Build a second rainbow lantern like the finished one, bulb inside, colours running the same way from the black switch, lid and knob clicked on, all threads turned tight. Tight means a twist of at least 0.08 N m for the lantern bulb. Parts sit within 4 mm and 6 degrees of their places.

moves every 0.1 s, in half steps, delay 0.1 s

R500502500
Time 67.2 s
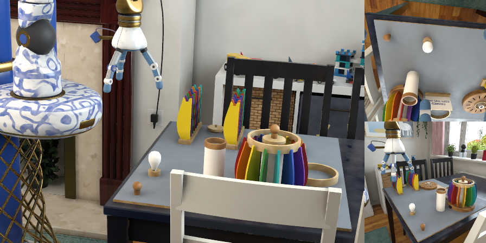C517 R466591633500600500559501581142t500418647i571541647m429541647e407488670

Rt500506500i495497500m505497500
Rt500512500i490494500m510494500
Rt500511500i490494500m510494500
Rt500509499i491495499m509495499
Rt500506500i491495500m509495500
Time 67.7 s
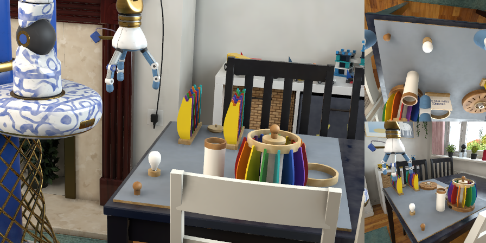C517 R466591633500600500559501581120t500431647i559534647m441534647e407488670

Rt500505500i490495500m510495500
Rt500506500i490494500m510494500
Rt500507500i490494500m510494500
Rt500508500i490494500m510494500
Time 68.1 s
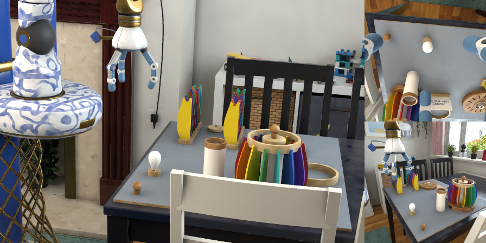C517 R466591633500600500559501581100t500438647i549528647m451528647e407488670

R500504500t500508500i490494500m510494500
Rt500508500i490494500m510494500
Rt500508500i490494500m510494500
Rt500508500i496497500m504497500
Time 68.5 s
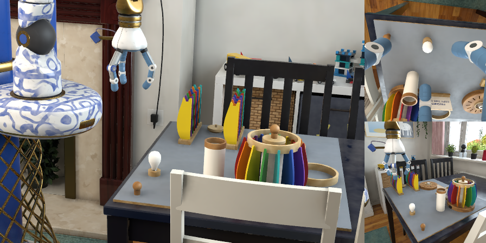C517 R466591633500600500559501581075t500448647i537521647m463521647e407488670

Rt500511500i495497500m505497500
Rt500512500
Rt500501499i496498499m504498499
Rt500510497i484491495m516491495
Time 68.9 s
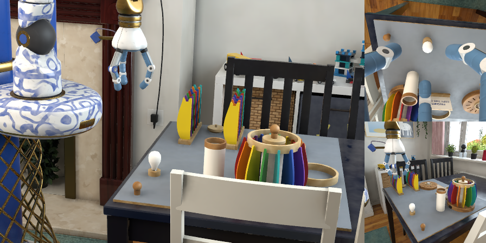C517 R466591633500600500559501581058t500461647i531518647m469518647e407488670

Rt500504500i499500500m501500500 B502501503
Rt500510498i491495497m509495497 B508504513
Rt500500501i507504502m493504502 B517508527
B526513541
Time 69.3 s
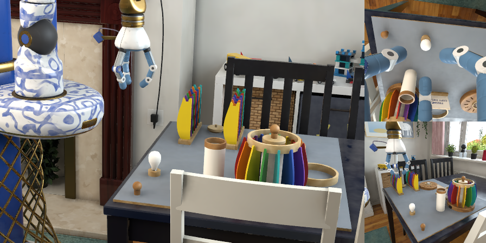C517 R470591634500600500557500582041t500468645i523513645m477513645e409488671

B532517553
Rt500499501 B537520562
B541522566
B542523568
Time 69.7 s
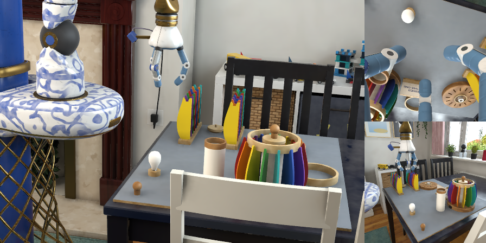C517 R493591647500600499543501590052t500465646i530517646m470517646e425488673

B540522566
B537520560
B532517551
B525512540
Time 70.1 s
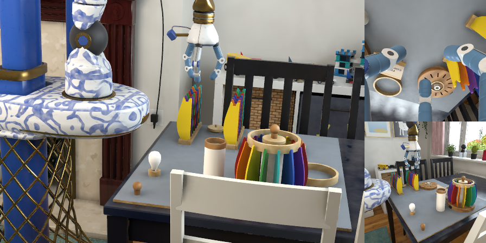C517 R517591666500600499525501597053t500465647i530517646m470517646e446488679

B516508526
B507504512
hold
hold
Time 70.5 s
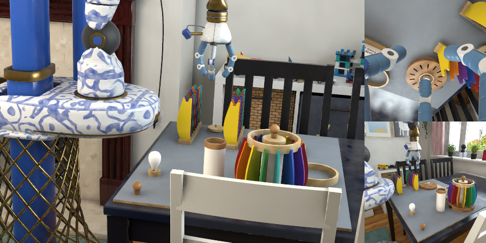C517 R525591674500600499519501598053t500465647i530517646m470517647e455488683

hold
hold
hold
R480516478500502500500
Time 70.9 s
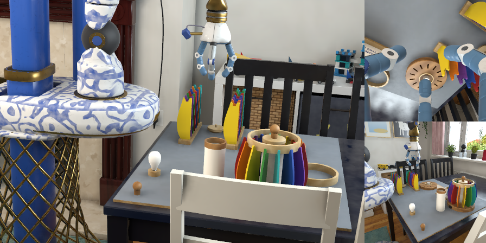C517 R524591674500600499519501598053t500465647i530517647m470517647e455488683

R458532455500504500500
R439548435500508500500
R429556425500510500500
R426562420500510500500
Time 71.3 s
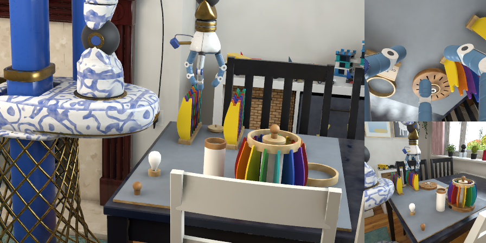C517 R515598664500600500523500597053t500465647i530517647m470517647e453488682

R425566422498508500500
R427572423498508500500
R429576425498508500500
R433580428498508502500
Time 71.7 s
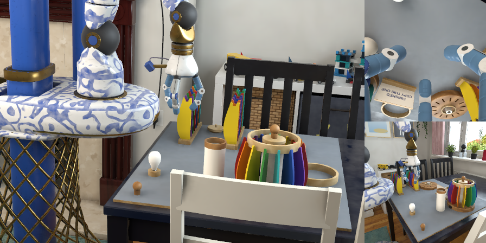C517 R499612648501600501529499596053t500465647i530517647m470517647e455488678

R436580431498508502500
R446568441498506500500
R458552455498504500500
R474530477
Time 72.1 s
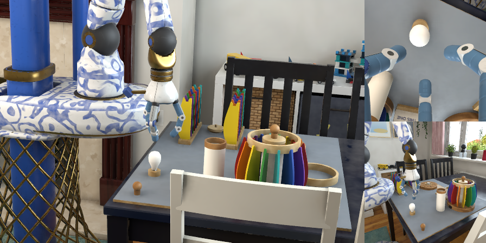C517 R487627635501600501533499594053t500465647i530517647m470517647e465492667

R491512492
hold
hold
hold
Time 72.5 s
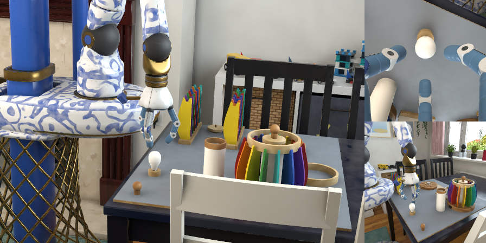C517 R485629633500600500534500594053t500465647i530517647m470517647e467494663

hold
R502502500
hold
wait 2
R498528500
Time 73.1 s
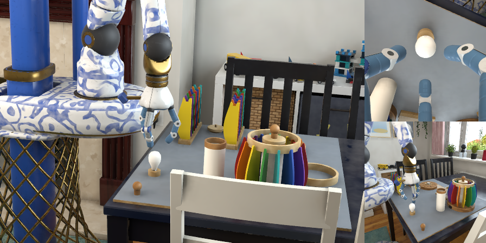C517 R485629633500600500534500594053t500465647i530517647m470517647e467494663

R498552500
R498560500
R500554502
R500534502
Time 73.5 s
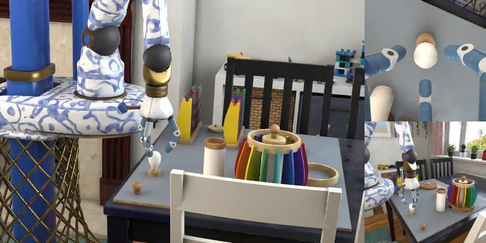C517 R485637633500600500534500594053t500465647i530517647m470517647e472498656

hold
hold
R500502500500502500500
hold
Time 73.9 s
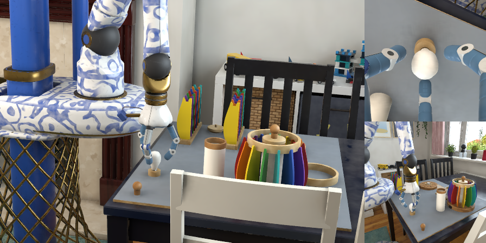C517 R485641633500600500534500594053t500465647i530517647m470517647e474501652

hold
Rt500503500i498499500m502499500
Rt500505500i496498500m504498500
Rt500505500
Rt500505500i496498500m504498500
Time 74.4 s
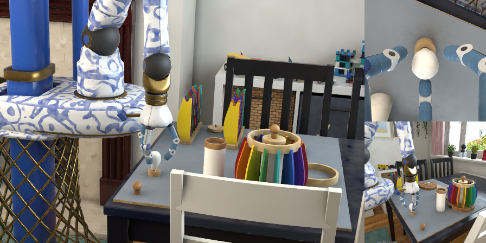C517 R485641633500600500534500594049t500468647i528516647m472516646e474501652

Rt500505500i496498500m504498500
Rt500505500i496498500m504498500
Rt500505500i496498500m504498500
Rt500505500i496497500m504497500
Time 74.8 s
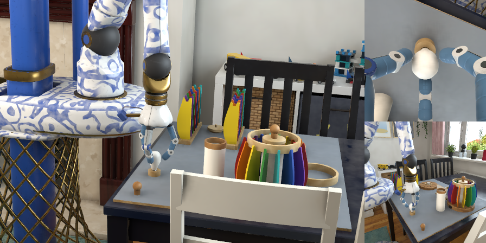C517 R485641633500600500534500594037t500474647i524514647m476514646e474501652

Rt500505500i496497500m504497500
Rt500501500i499499500m500499500
Rt500505497i494497497m506496497
Rt500510495i488493494m512493494
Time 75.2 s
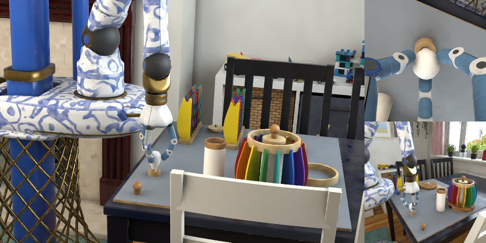C517 R485641633500600500534500594032t500477647i521512647m478512647e474501652

R500498500t500514494i484490492m517491492
R504470503500496500500
R515444509500490500500t500512495m516491492
R543440531500472500500
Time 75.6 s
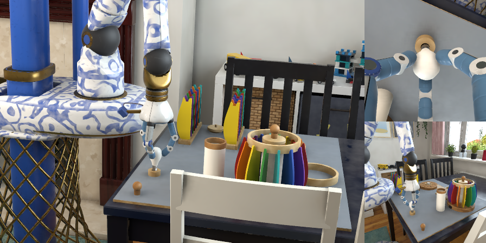C517 R486635634500600500531500595029t500479646i520512646m480512646e471497658

R576452551500454500500i484491492
R598464564500440500500
R605470569500434500500
R606472572502434500500
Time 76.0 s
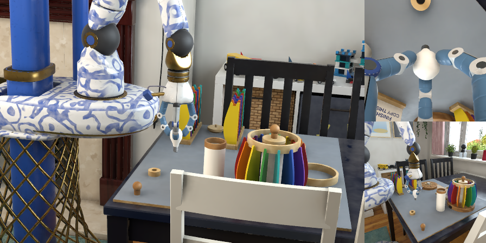C517 R502626644500600499498501600029t500479646i520512646m480512646e471494669

R606474572502434500500
R607474570502434498500e523506527
R607474570502434498500
R608472572502434498500
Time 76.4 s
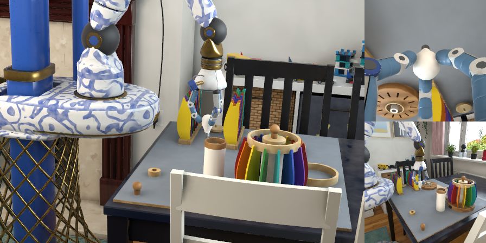C517 R524620659499600500452500587029t500479646i520512646m480512646e475495675

R606474572500434498500
R606476572500434498500
R606482572502434498500
R607498570502434498500
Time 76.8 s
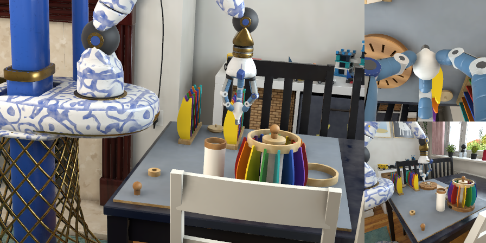C517 R547614674499600499416500554029t500479646i520512646m480512646e484499678

R607516570503434496500
R603536569501436496500
R594550563500442498500e578578485
R572554547500456498500e565574470
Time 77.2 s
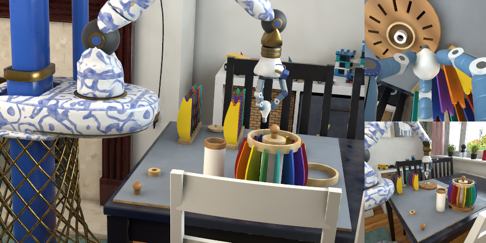C517 R569618689499600499400499509029t500479646i520512646m480512646e500511680

R550550526503472496500e544558472
R524532513503486496500e520530483
Re504508491
hold
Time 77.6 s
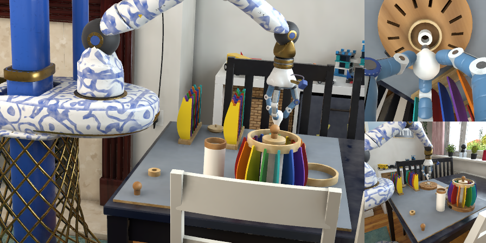C517 R578626695499600500400499491029t500479646i520512646m480512646e510524676

hold
R503514494
R506522491e506512489
R504524491e507514485
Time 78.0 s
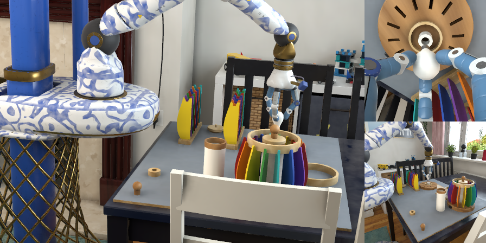C517 R579628694500600500400500491029t500479646i520512646m480512646e511525674

R501518496e505510487
R500514500
R500512500
R500512500
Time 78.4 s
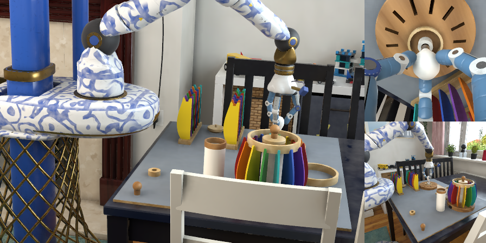C517 R579631693500600500400500491029t500479646i520512646m480512646e512527672

R498510500
R500506500i484492492
R500504500
hold
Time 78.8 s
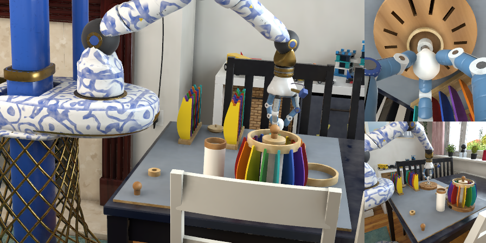C517 R579632693500600500400500491029t500479646i520512646m480512646e513528672

hold
R500504500
R500506500
R500508500
R498506498500508500500
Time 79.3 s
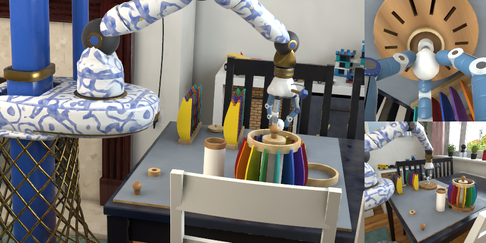C517 R579633693500600500400500491029t500479646i519512646m479511646e513528673

R498506498500544500500
R498506498500584500500i486492493
R498506498500606502500
R498506498500612502500
